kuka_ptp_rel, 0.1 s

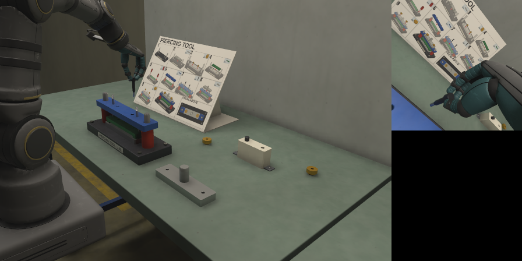R joints -24 8 15 100 -34 46 55, 460 248 212, 0 0 -100, 100 2 0, 7, tips 13 27 104, 20 48 105, 5 46 105. Torso joints 545. Base. Camera -82 -692 500, 59 70 -40, 77 -64 2

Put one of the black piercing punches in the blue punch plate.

PTP_REL {A1 -1.40, A2 0.81, A3 0.45, A4 0.18, A5 -1.50, A6 0.30, A7 2.74}
GRIP(0.0)
